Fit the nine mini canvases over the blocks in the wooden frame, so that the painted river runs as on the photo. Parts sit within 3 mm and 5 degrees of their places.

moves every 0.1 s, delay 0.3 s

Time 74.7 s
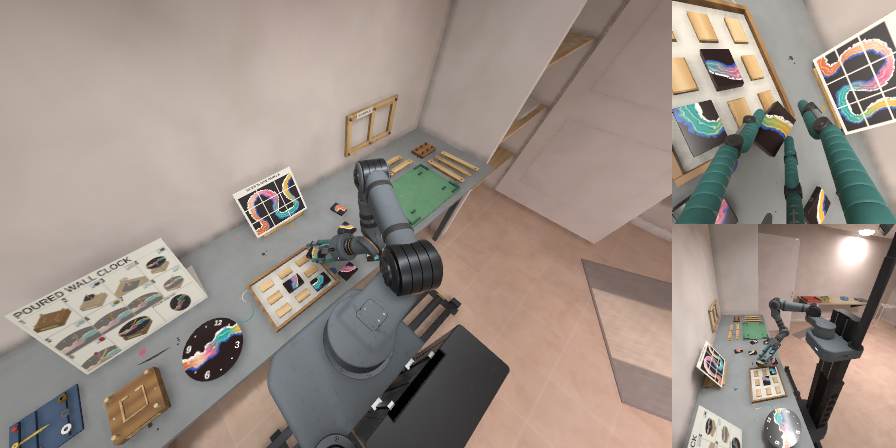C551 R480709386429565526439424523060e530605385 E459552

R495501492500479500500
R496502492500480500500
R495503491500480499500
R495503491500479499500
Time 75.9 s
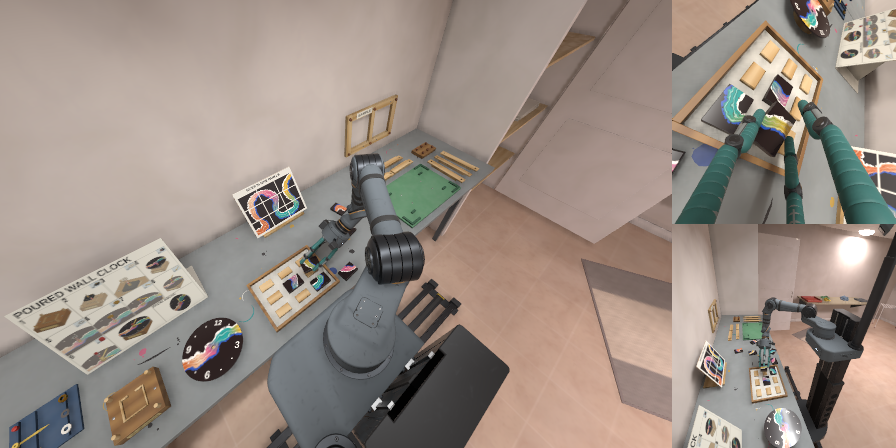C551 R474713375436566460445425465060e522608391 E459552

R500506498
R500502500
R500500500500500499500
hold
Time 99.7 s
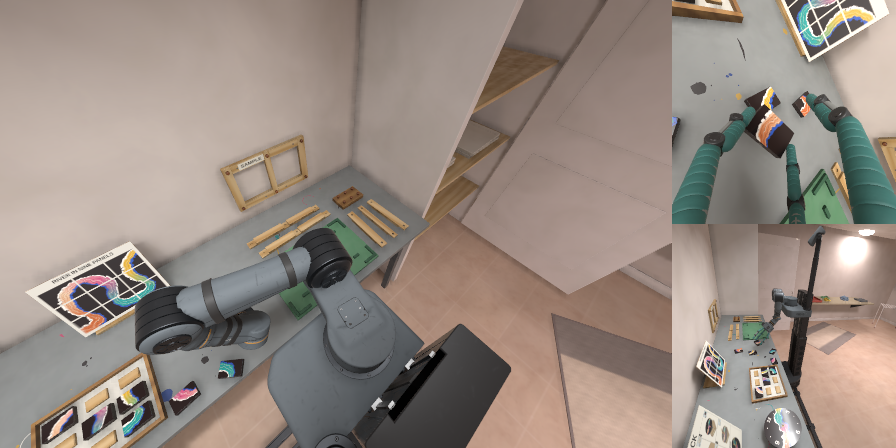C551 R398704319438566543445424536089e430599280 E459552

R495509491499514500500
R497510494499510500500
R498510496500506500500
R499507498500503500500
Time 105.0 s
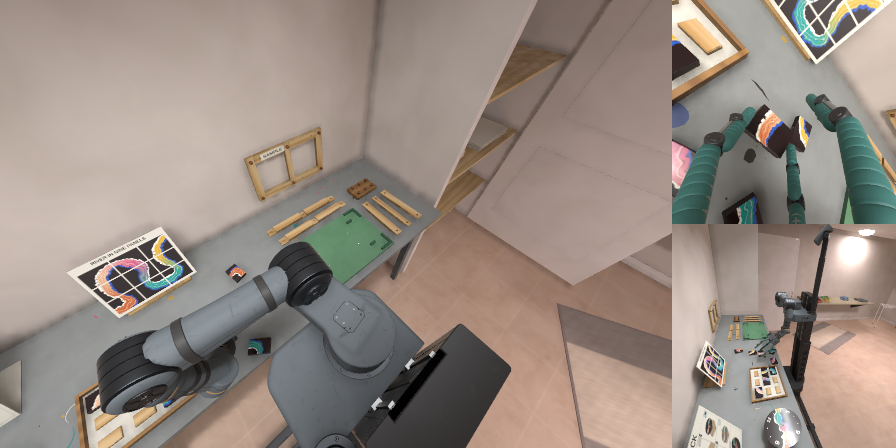C551 R395710314452566558457425551089e425603267 E459552

B500509500
B501510500
B501510500
B500510500
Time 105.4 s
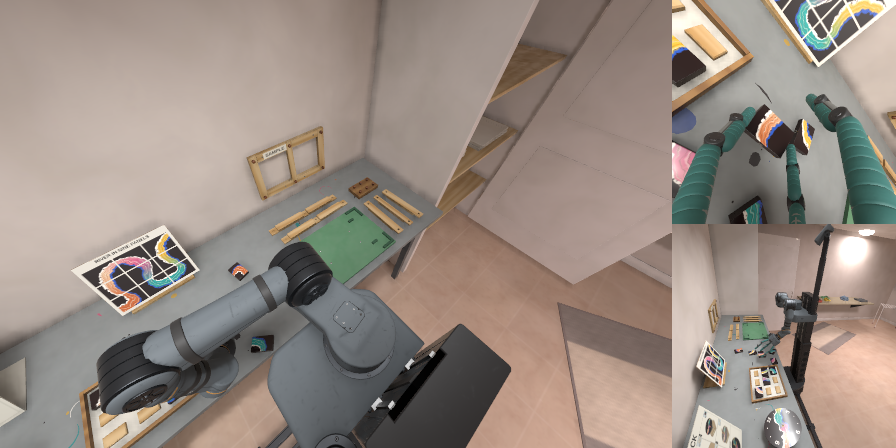C551 R395710314452566558457425551089e425603267 E459552

B500510500
B500510500
B500509500
B500508500
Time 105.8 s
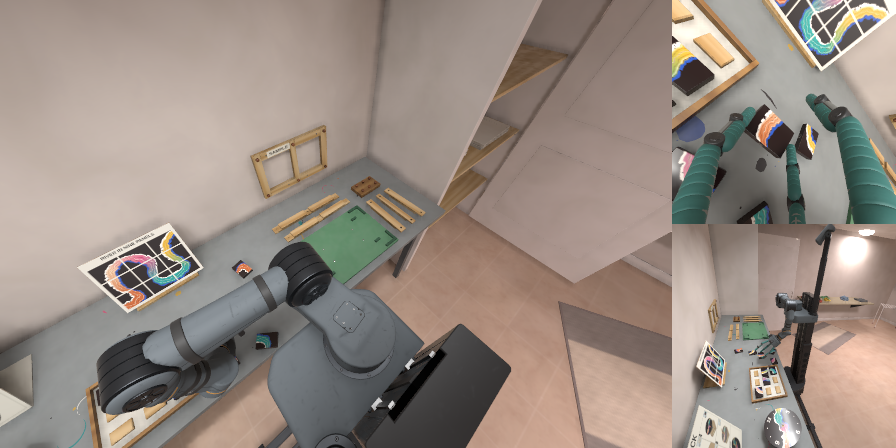C551 R395710314452566558457425551089e425603267 E459552

B500507500
B500505500
B500504500
hold
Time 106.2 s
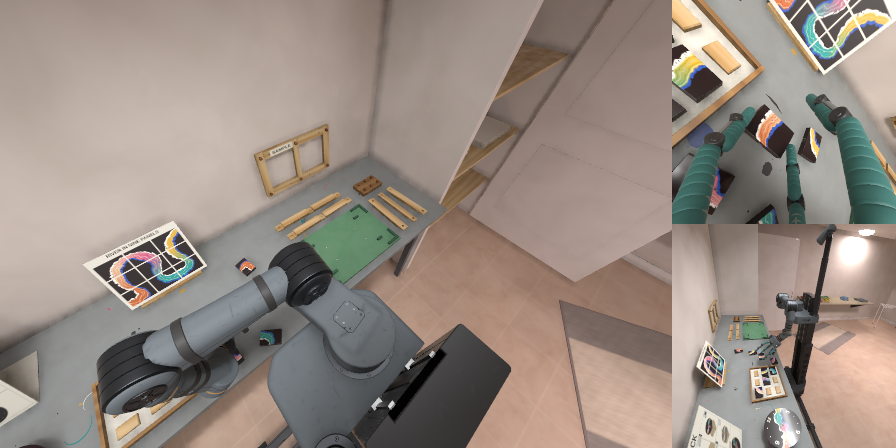C551 R395710314452566558457425551089e425603267 E459552

hold
B500501500
B500503500
B500505500
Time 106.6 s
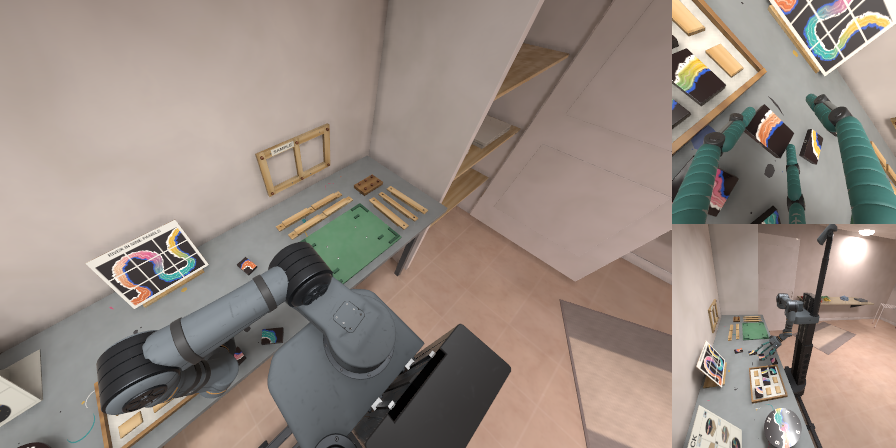C551 R395710314452566558457425551089e425603267 E459552

B500506500
B500507500
B500508499
B501509499
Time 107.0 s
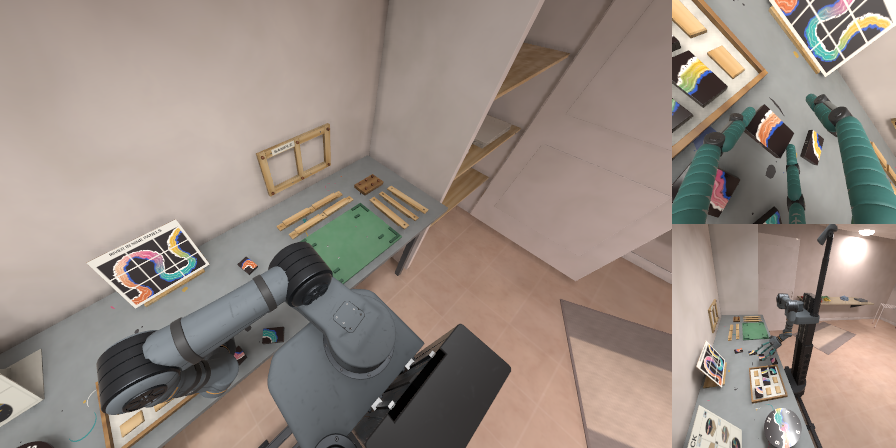C551 R395710314452566558457425551089e425603267 E459552

B501510500
B500511500
B500511500
B500510500
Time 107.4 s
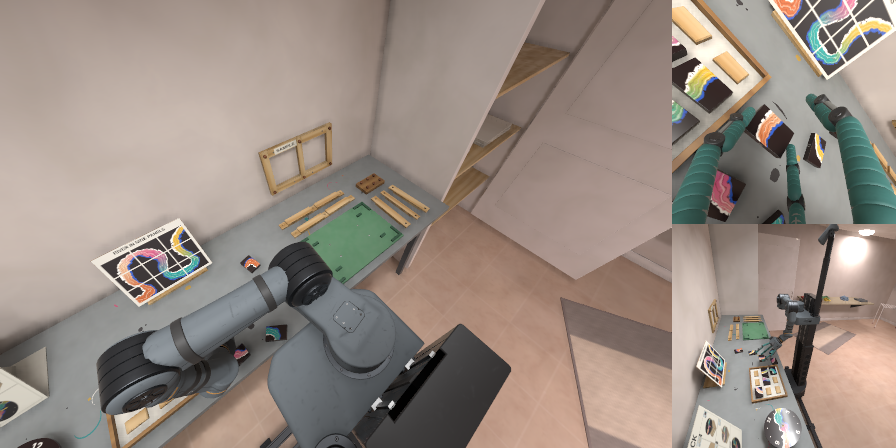C551 R395710314452566558457425551089e425603267 E459552

B500509500
B500508500
B500508500
B500507500
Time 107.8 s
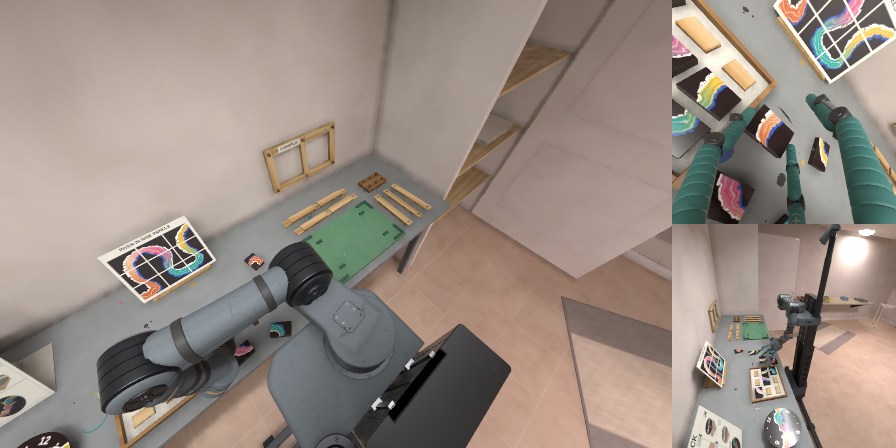C551 R395710314452566558457425550089e425603267 E459552

B500505500
B500503500
B500502500
hold
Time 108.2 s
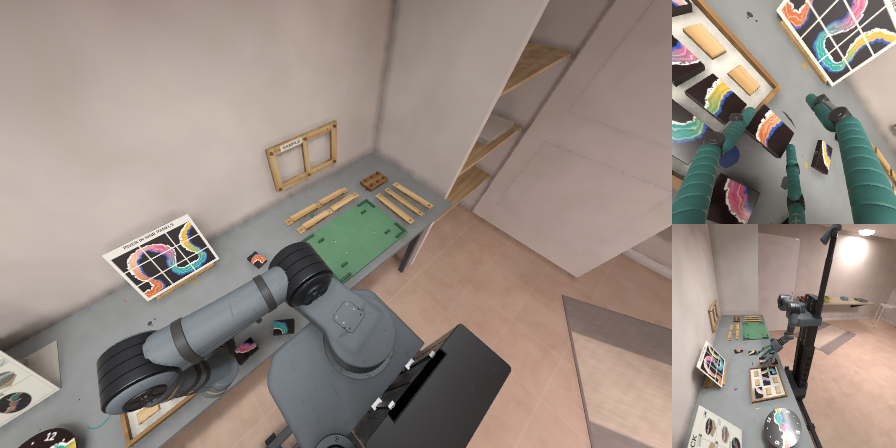C551 R395710314452566558457425550089e425603267 E459552

B500501500
B500503500
B500505500
B500507500
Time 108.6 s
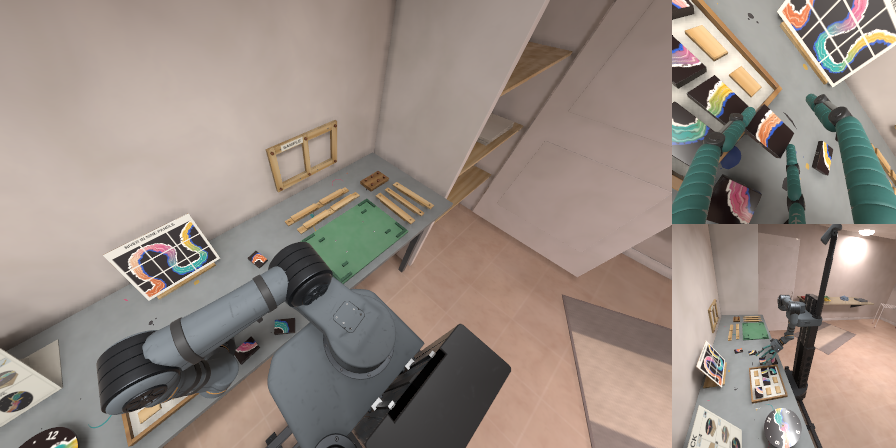C551 R395710314452566558457425551089e425603267 E459552

B500508500
B500508500
B501509500
B501510500
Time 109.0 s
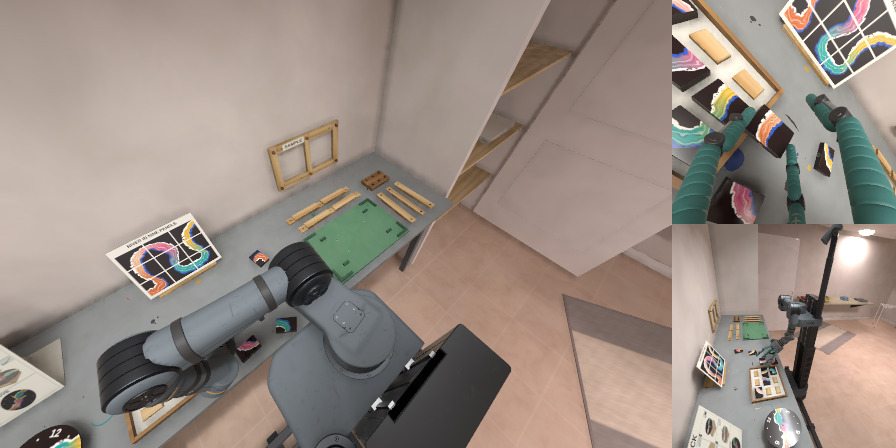C551 R395710314452566558457425551089e425603267 E459552

B500510500
B500510500
B500510500
B500510500
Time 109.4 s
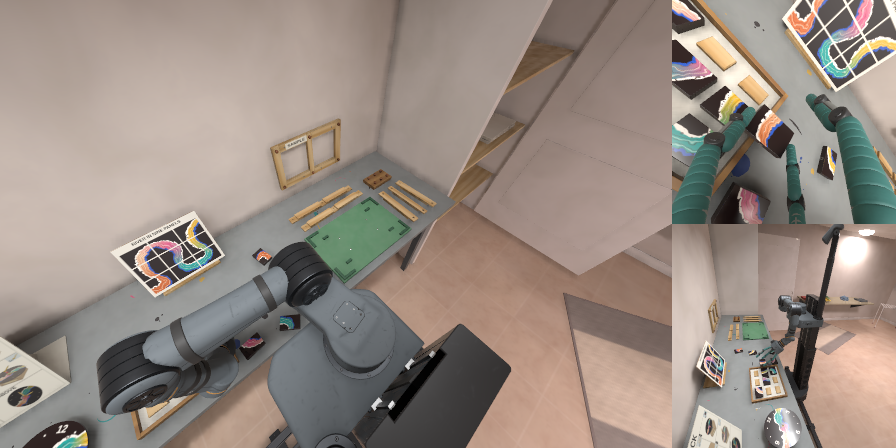C551 R395710314452566558457425551089e426603267 E459552

B500509500
B500508500
B500506500
B500504500
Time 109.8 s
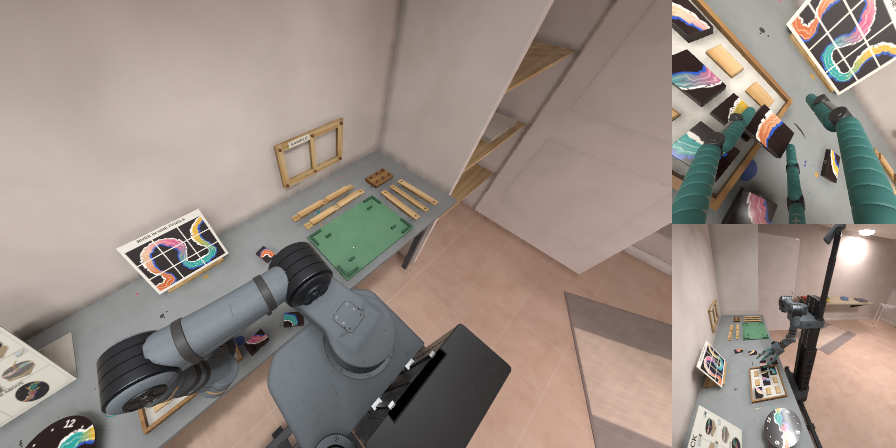C551 R395710314452566558457425551089e425603267 E459552

B500503500
hold
B500501500
B500502500
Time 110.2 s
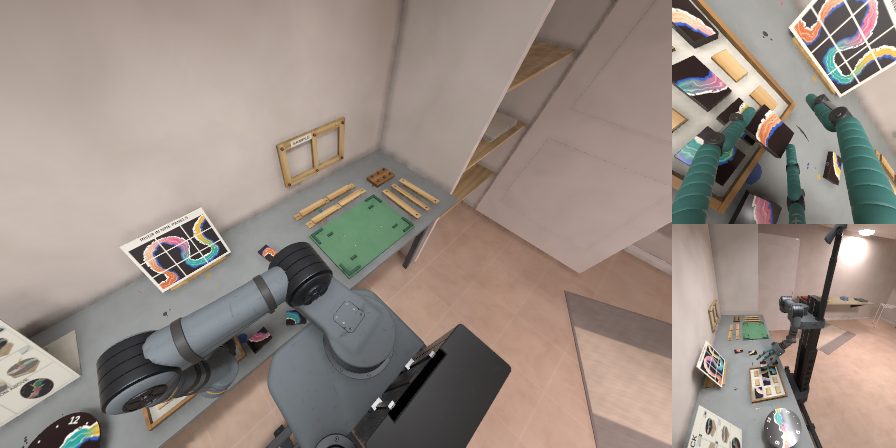C551 R395710314452566558457425551089e425603267 E459552

B500504500
B500505500
B500506500
B500508500
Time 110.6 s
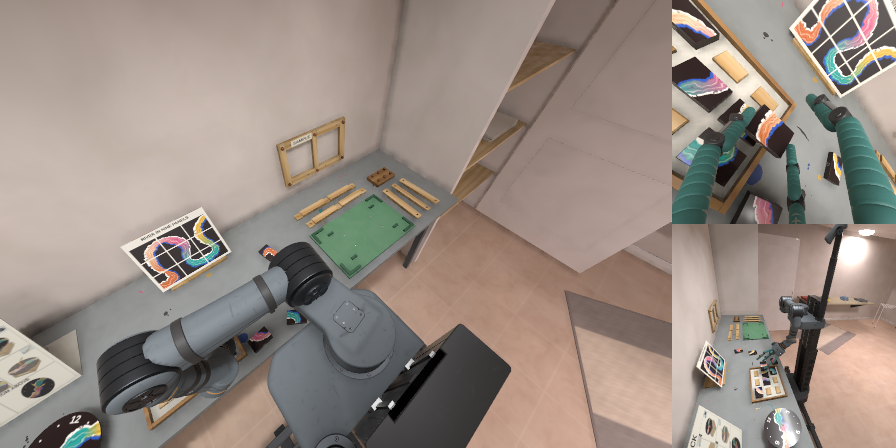C551 R395710314452566558458425551089e425603267 E459552

B501509500
B501509499
B500510499
B500510500
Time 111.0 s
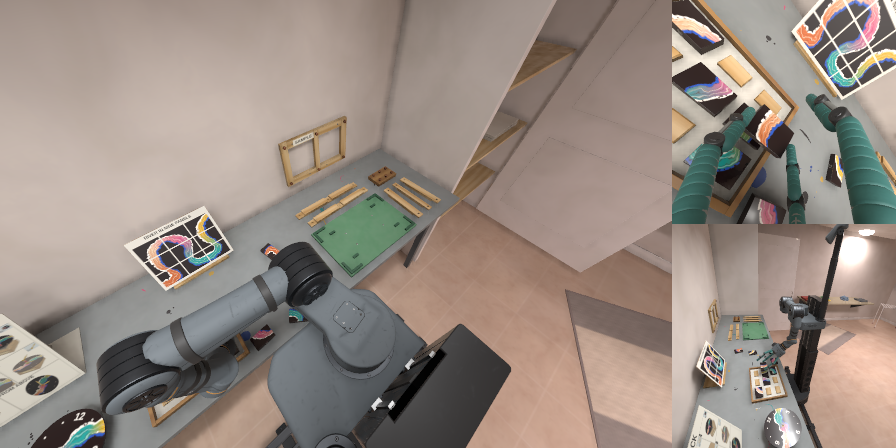C551 R395710314452566558458425550089e425603267 E459552

B500510500
B500510500
B500510500
B500509500
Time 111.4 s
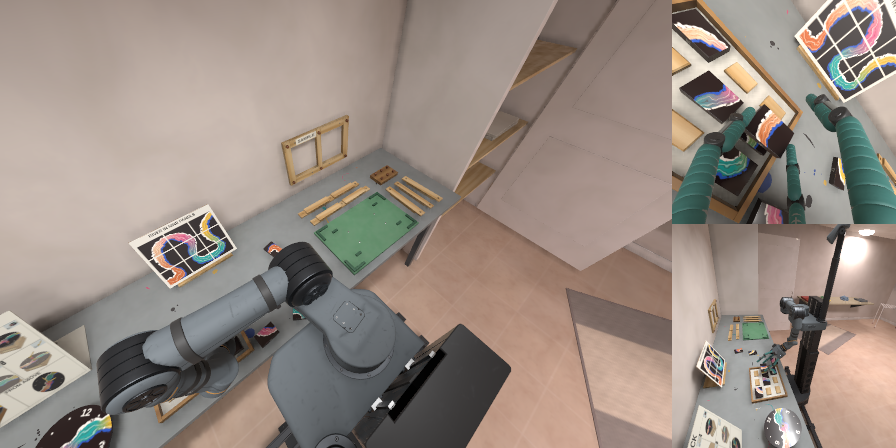C551 R395710314452566558457425550089e425603267 E459552

B500507500
B500506500
B500504500
B500503500
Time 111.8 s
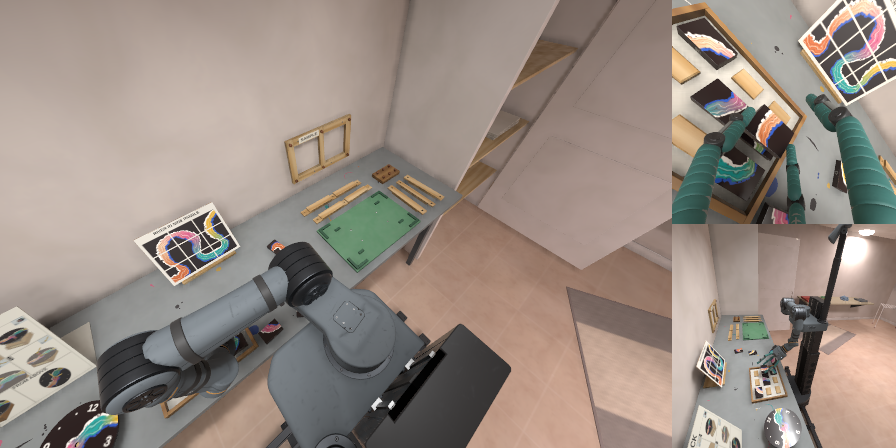C551 R395710314452566558457425550089e425603267 E459552

hold
hold
B500502500
B500504500
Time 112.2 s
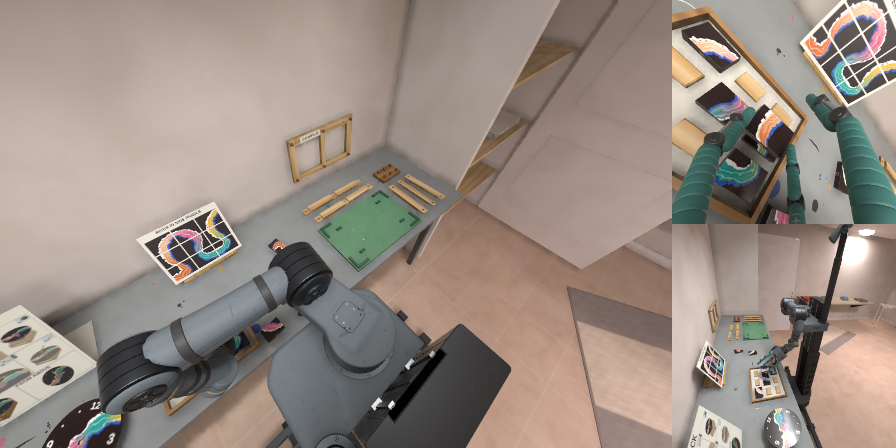C551 R395710314452566558457425551089e425603267 E459552

B500506500
B500507500
B500508500
B500509500
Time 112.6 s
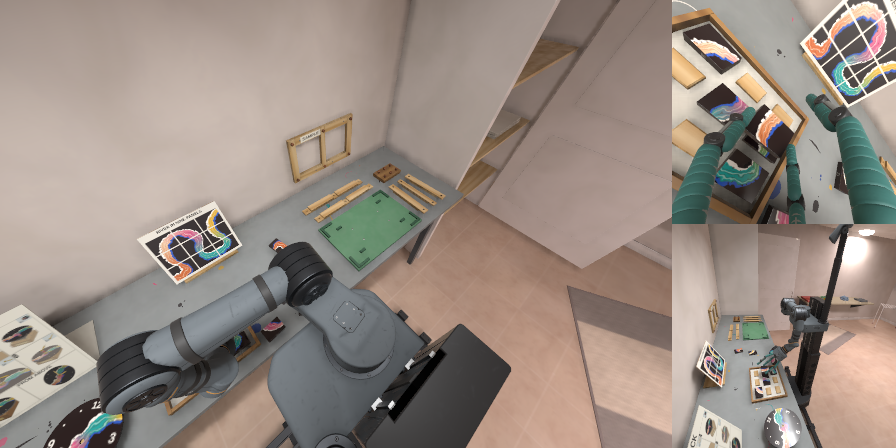C551 R395710314452566558457425551089e425603267 E459552

B501509500
B501510500
B500510500
B500510500
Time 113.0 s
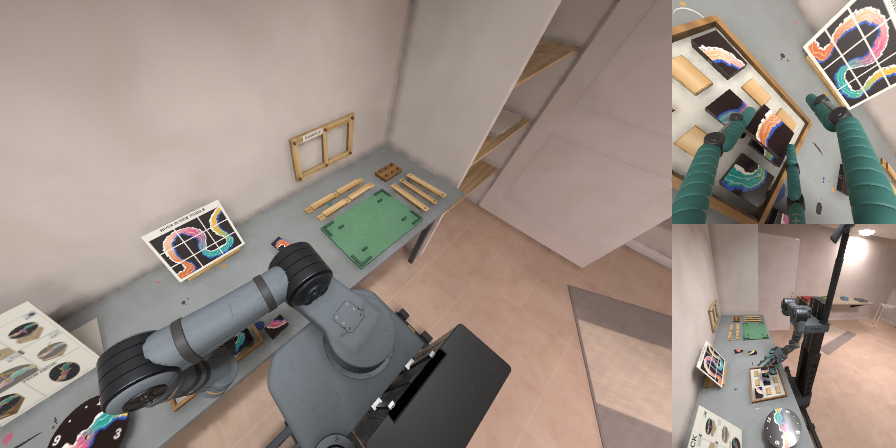C551 R395710314452566558457425550089e425603267 E459552

B500510500
B500509500
B500508500
B500507500
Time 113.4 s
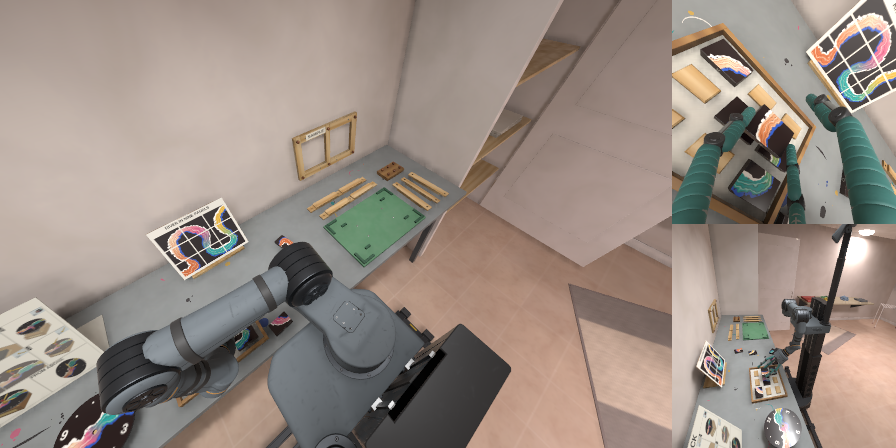C551 R395710314452566558457425551089e425603267 E459552

B500506500
B500505500
hold
B500501500
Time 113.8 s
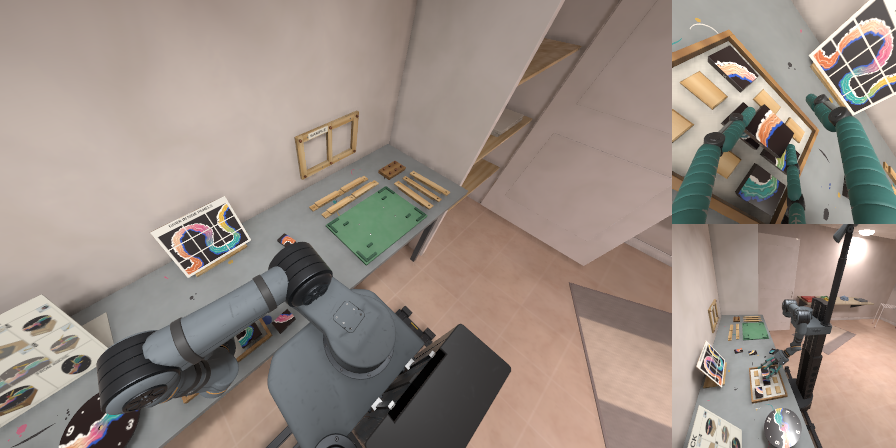C551 R395710314452566558457425550089e425603267 E459552

B500501500
B500502500
B500504500
B500506500
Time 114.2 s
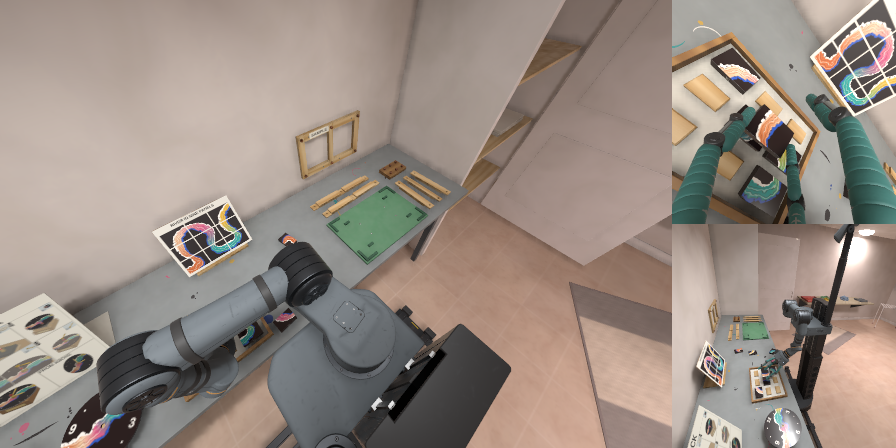C551 R395710314452566558458425551089e425603267 E459552

B500507500
B500508500
B500509499
B500510499
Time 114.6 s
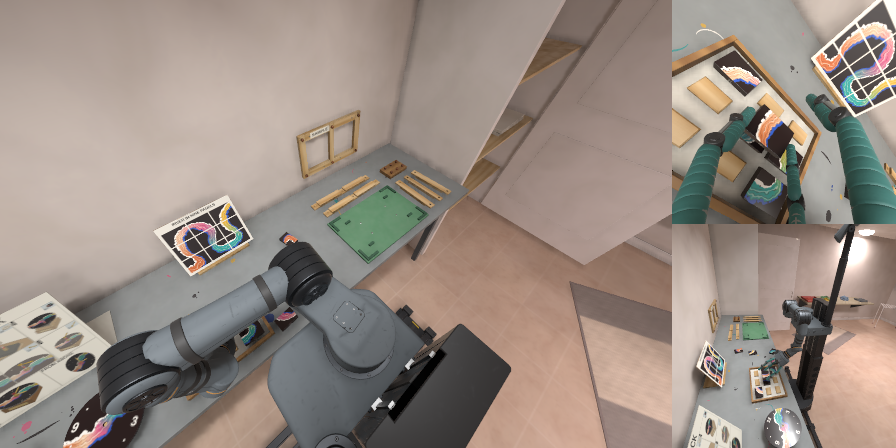C551 R395710314452566558457425551089e425603267 E459552

B500510500
B501510500
B501510500
B500510500
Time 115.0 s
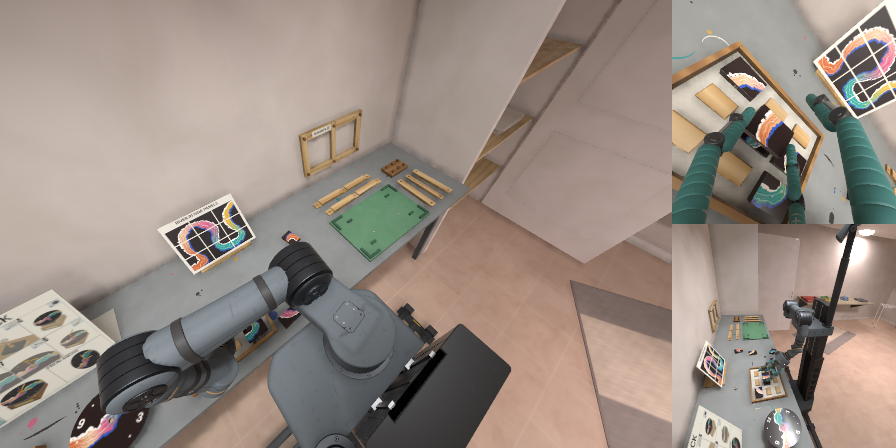C551 R395710314452566558457425551089e425603267 E459552

B500509500
B500508500
B500507500
B500506500
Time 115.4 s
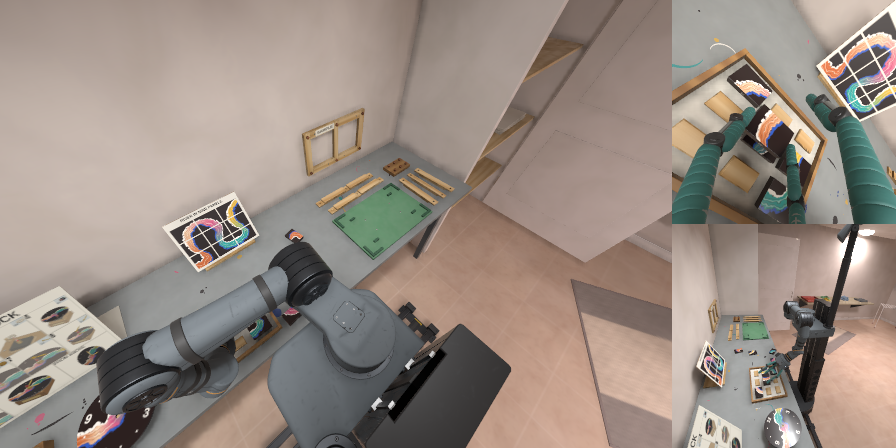C551 R395710314452566558457425550089e425603267 E459552

B500504500
B500503500
hold
B500502500
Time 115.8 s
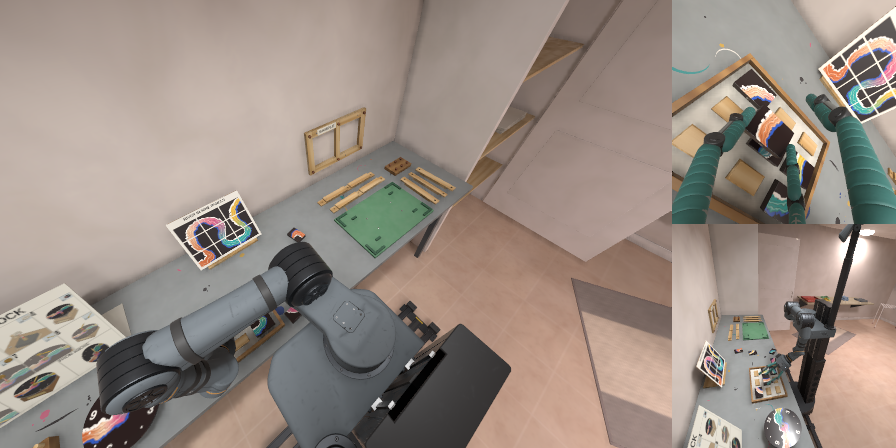C551 R395710314452566558457425550089e425603267 E459552

B500505500
B500510500
B500513500
B500515500
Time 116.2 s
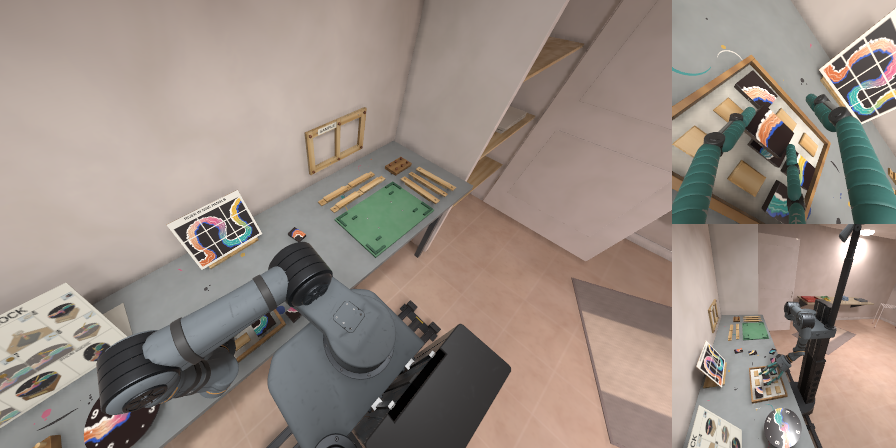C551 R395710314452566558458425551089e425603266 E459552

B500515500
B500514500
B501511500
B501508500
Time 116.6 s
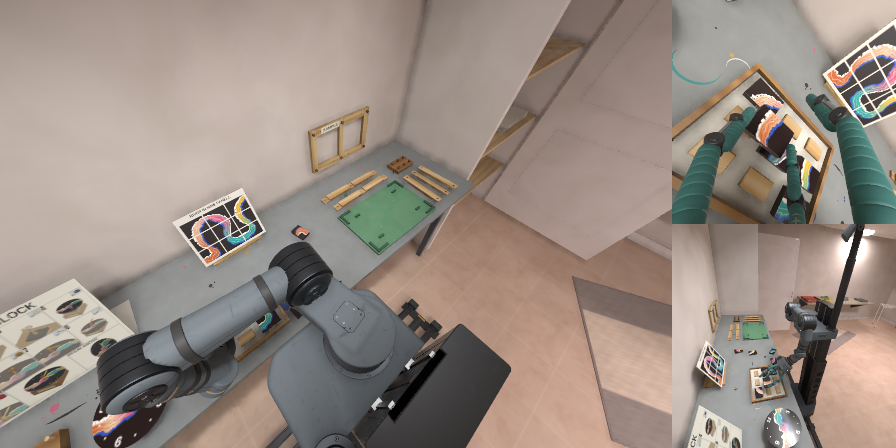C551 R395710314452566558457425550089e425603267 E459552

hold
hold
hold
hold
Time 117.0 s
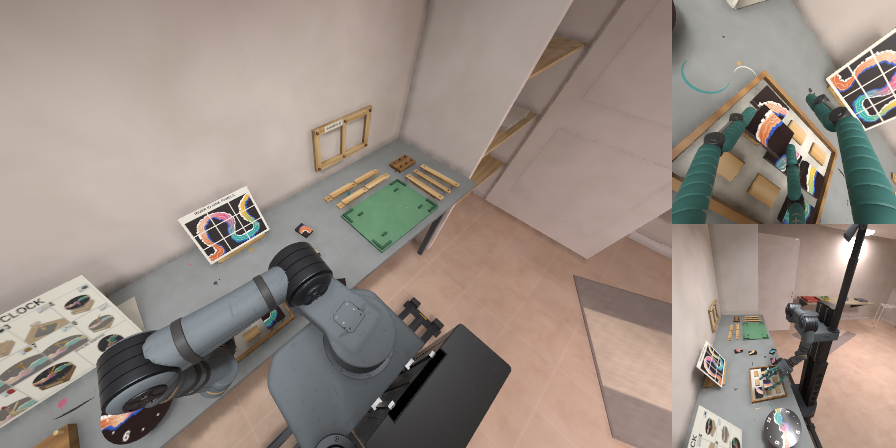C551 R395710314452566558457425551089e426603267 E459552

hold
hold
hold
hold
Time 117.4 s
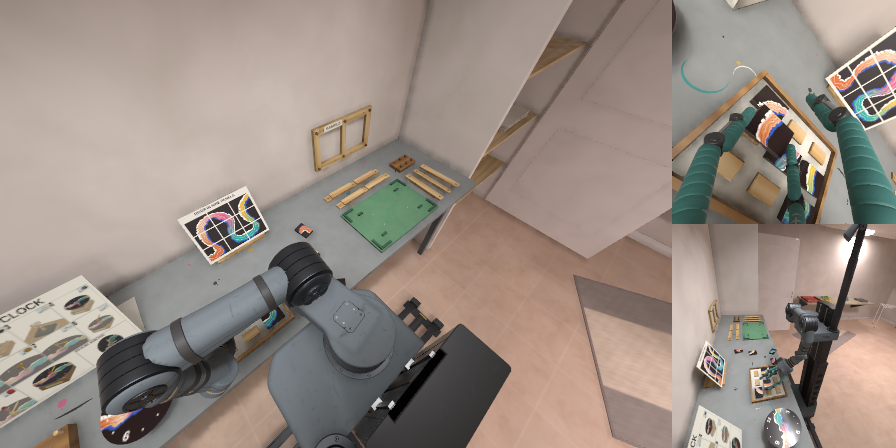C551 R395710314452566558457425551089e425603267 E459552

R496508493500500501500
R492516486500500502500
R493516488
R497511496
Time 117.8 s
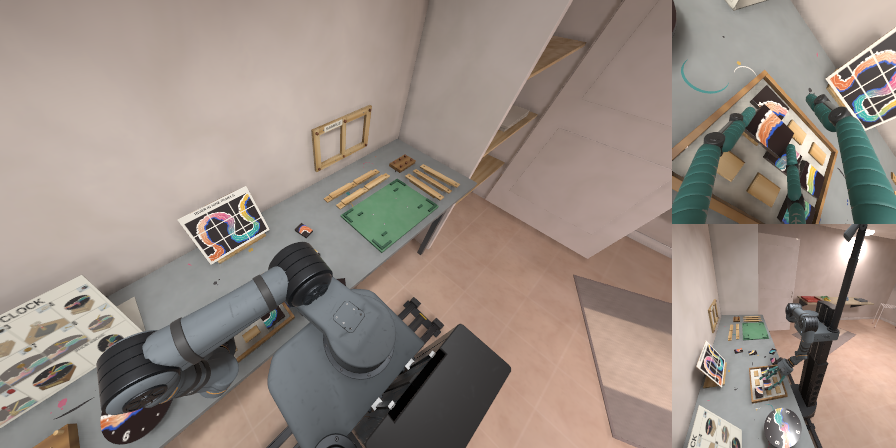C551 R394711313452566558458425551089e425604266 E459552

R500509501
R501509501
R500509500
R500508499
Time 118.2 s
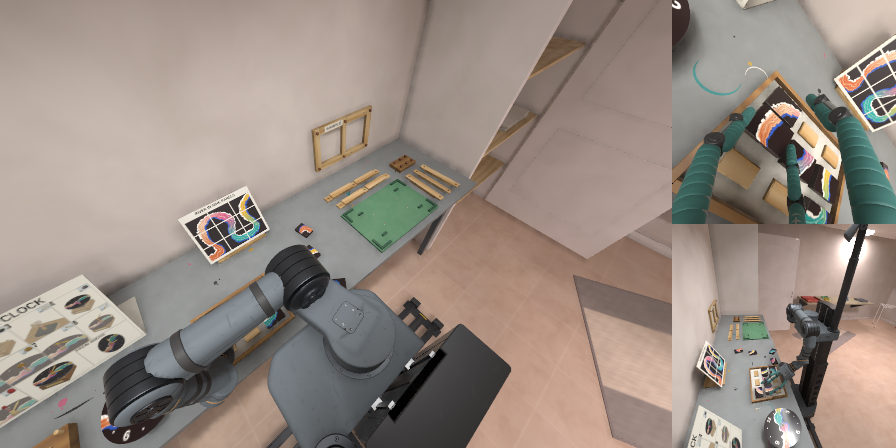C551 R393717310451565558459424550089e425610264 E459552

R500506499
R500504500
hold
R500501500
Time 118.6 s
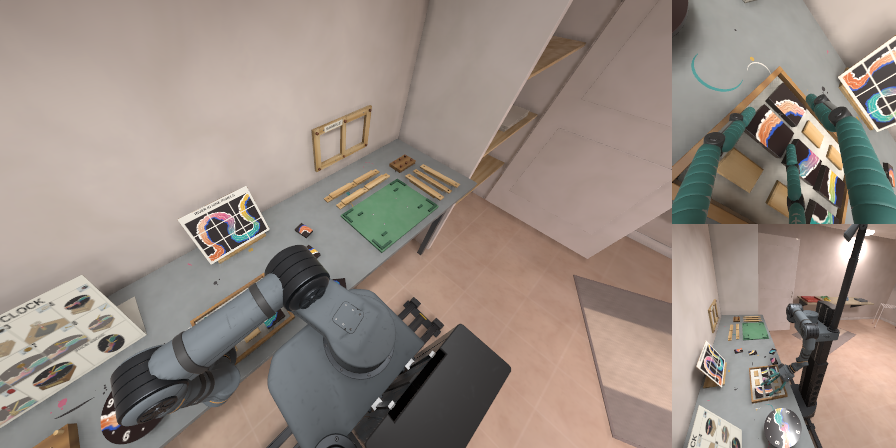C551 R393720310451565558459424550089e425614263 E459552

hold
hold
R500501500500500500503
hold
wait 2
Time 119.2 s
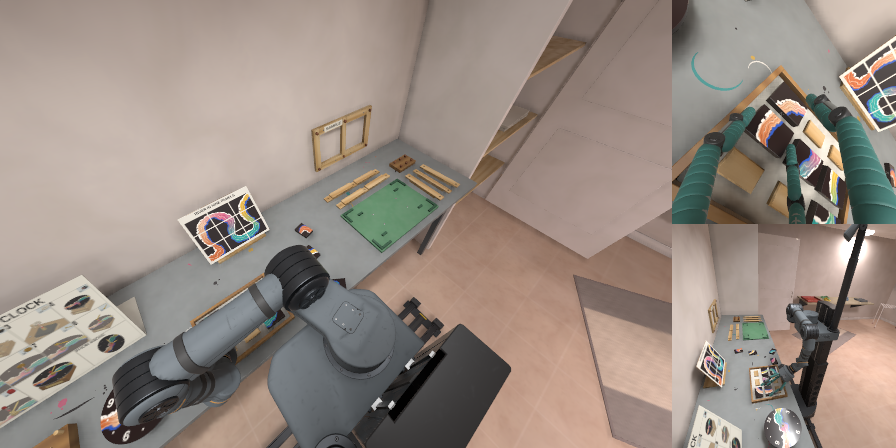C551 R393721310451565558459424550089e425614263 E459552

R502497498
R505493494
R508487497
R510481508
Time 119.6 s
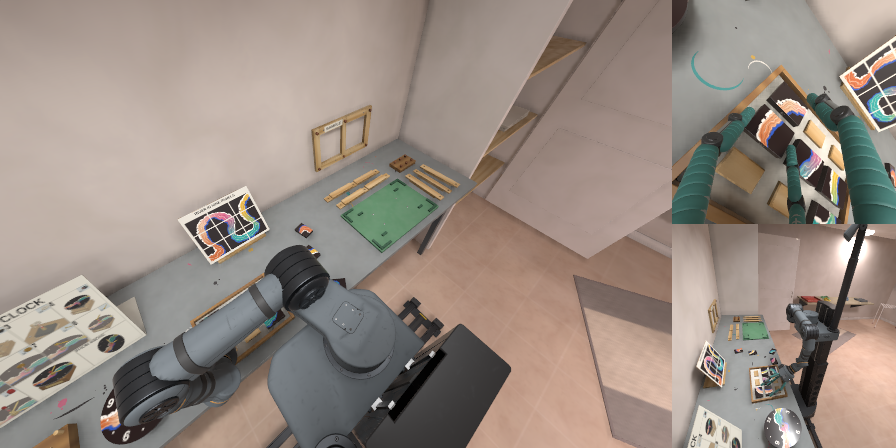C551 R393720310451565558459424550092e425614263 E459552

R511480525500499500500
R513484542500498500500
R515489551500498500500
R516492554500498500500
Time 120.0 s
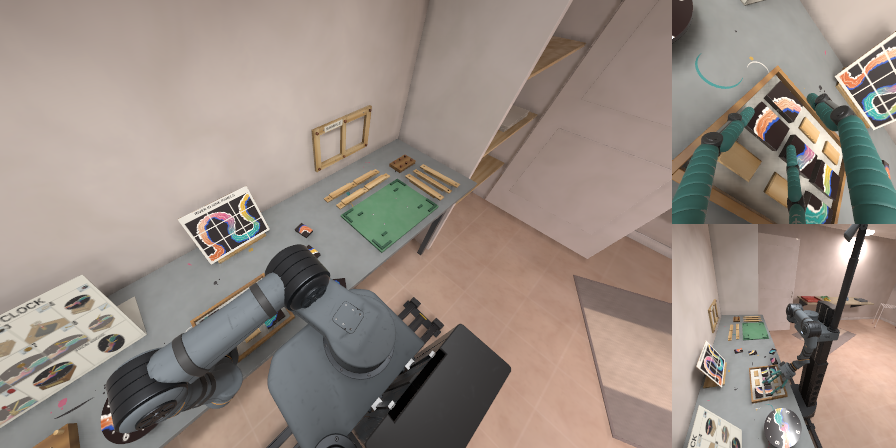C551 R396714311451565558459424550092e427607266 E459552

R516493552500498500500
R518495553501498500500
R519496552501497500500
R520497552
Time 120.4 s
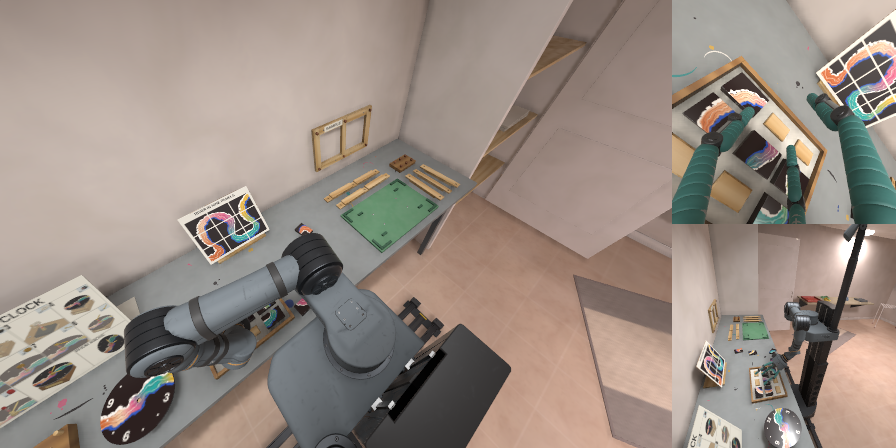C551 R403710333449565556457424549092e427604287 E459552

R521497552500498500500
R522498551500498500500e516502573
R524499550500497501500e523502576
R526500549500497500500e530502576
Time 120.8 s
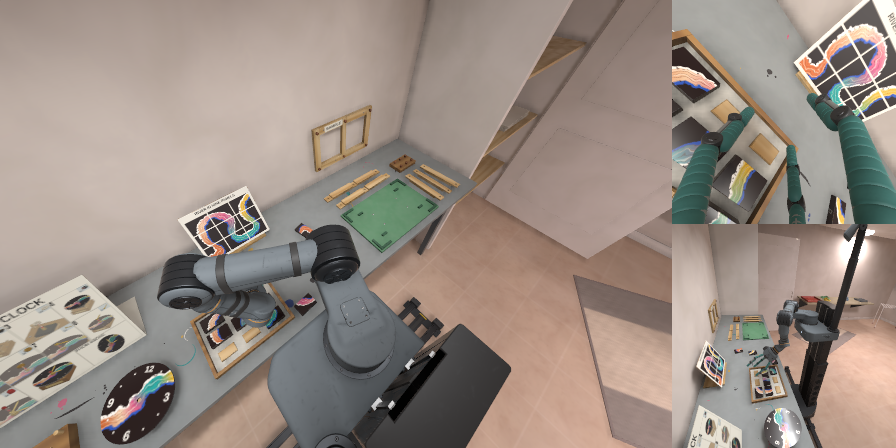C551 R411708355447565555455424547092e431604316 E459552

R528499548500498500500
R529499547500498501500
R531500546500497501500
R533501545500497500500
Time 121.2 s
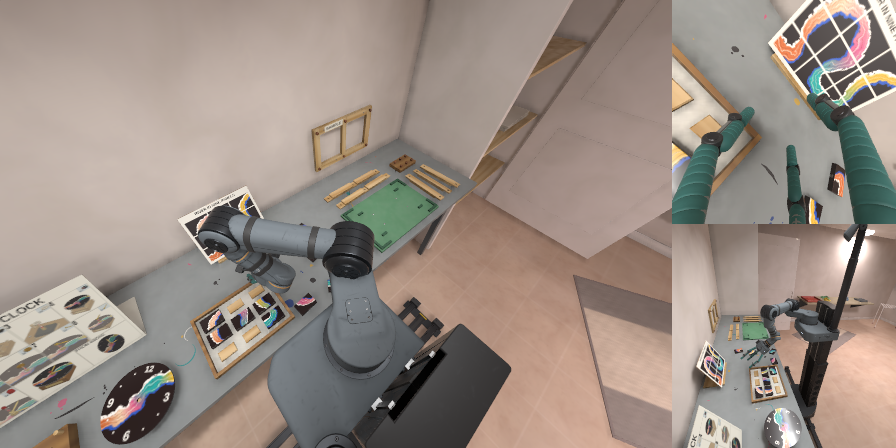C551 R422707377445565553453424545092e444605347 E459552

R535501544499497500500
R536502542499497501500
R537502541500497501500
R538503539500497500500
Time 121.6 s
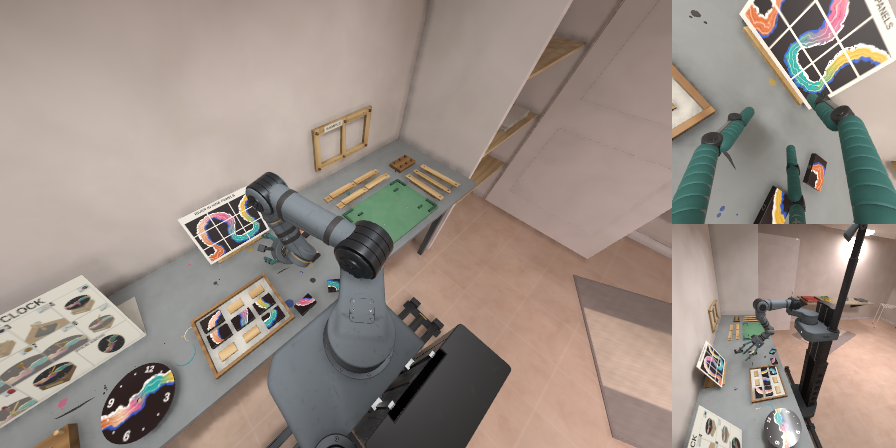C551 R436707397443564551452424543092e467604374 E459552

R537504536
R533504532499498500500
R526505525500498500500
R519506518500498500500
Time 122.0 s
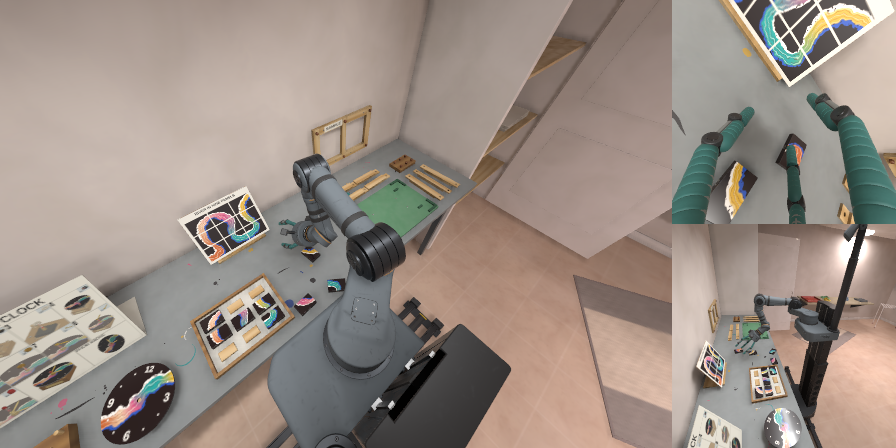C551 R453709414441564549450423541092e494603388 E459552

R511506510
hold
hold
hold
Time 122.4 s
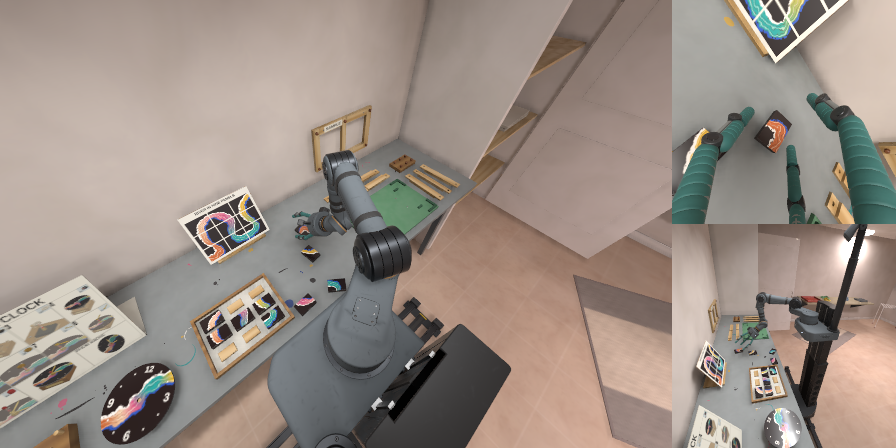C551 R463711424440564547449423539092e508605391 E459552

hold
R499512509500499500481
R498523516
R498524514500499500500
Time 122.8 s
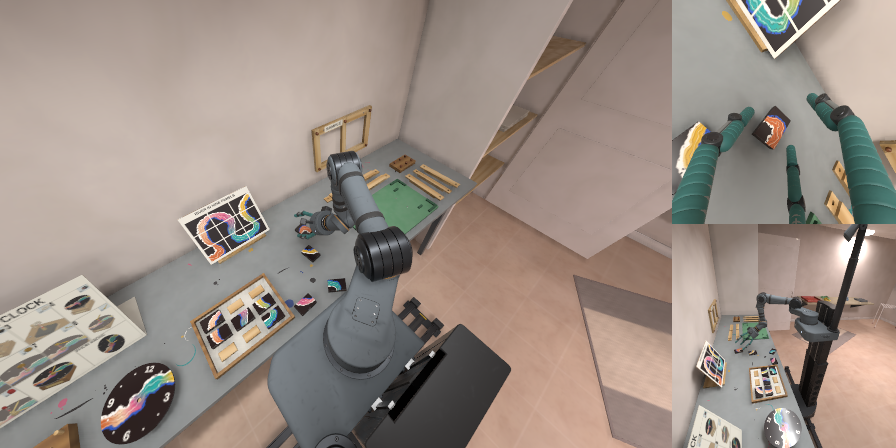C551 R464711425440564547449424540092e508605391 E459552

R496518507
R496512503
R497508501
R499504501
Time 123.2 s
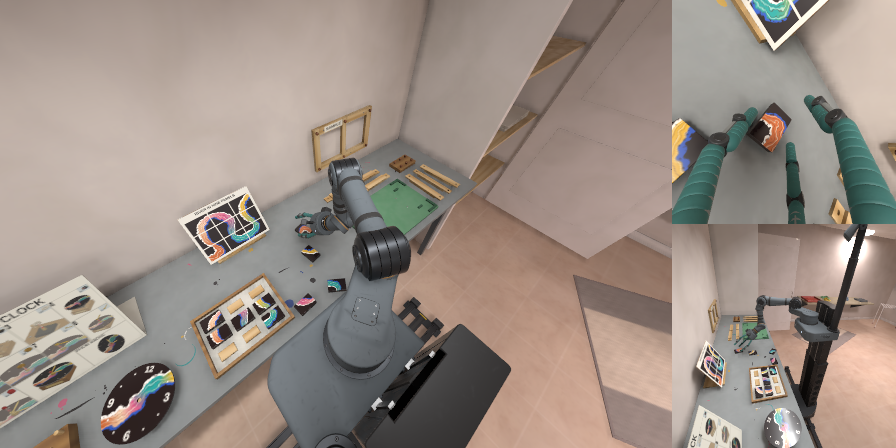C551 R463720430439564546449423539074e509614392 E459552

hold
hold
R500500500
R500500500500500500484
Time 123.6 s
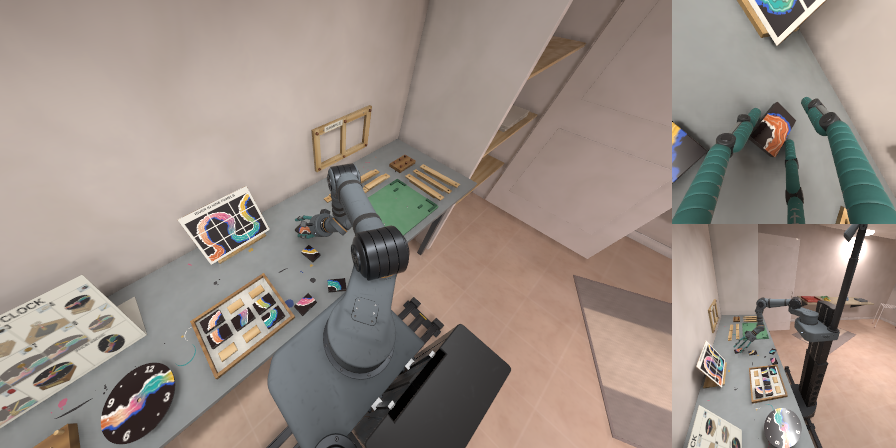C551 R462723430439564546449424539073e508617392 E459552

hold
R499500501
hold
hold
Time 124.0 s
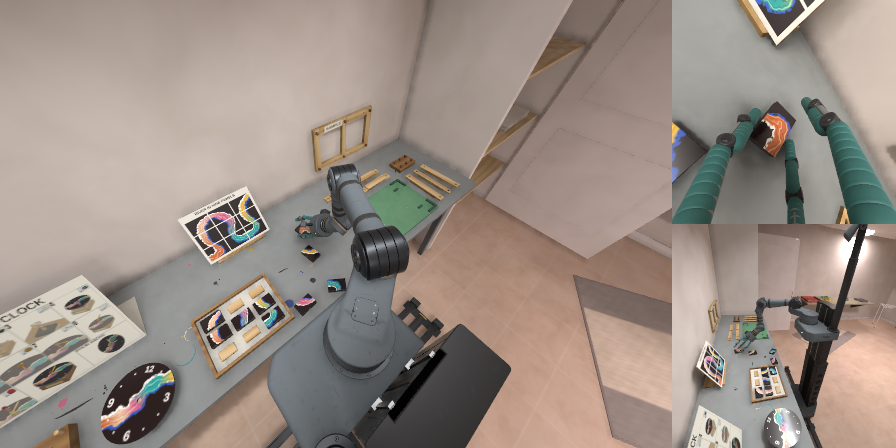C551 R462723430439564546449423539068e508617392 E459552

hold
R500499500
R500492499500500500507
R500484497500502500500
R502480490500507500500
